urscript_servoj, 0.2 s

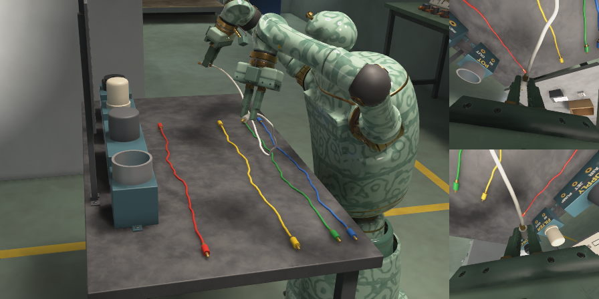R joints 148 42 -91 107 -127 134 -124, 504 -214 267, 38 -18 -91, 65 75 13, 14. L joints 159 43 -107 105 -121 132 -128, 499 262 267, 30 28 -91, -71 70 -2, 14. Torso joints 182. Base. Camera 869 1492 754, -22 -88 -41, -97 23 3
servoj([2.5763, 0.7302, -1.5939, 1.8716, -2.2247, 2.3384, -2.1642]) # right
rq_move(222) # right
servoj([2.7719, 0.7486, -1.8735, 1.8345, -2.1202, 2.3021, -2.2338]) # left
rq_move(222) # left
set_torso([0.182])
set_base([0.000, 0.000, 0.0000])

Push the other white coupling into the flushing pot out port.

servoj([2.5759, 0.7357, -1.5947, 1.8729, -2.2248, 2.3372, -2.1665]) # right
rq_move(253) # right
servoj([2.7702, 0.7430, -1.8716, 1.8322, -2.1190, 2.3024, -2.2316]) # left
rq_move(255) # left
set_base([-0.001, 0.029, 0.0009])
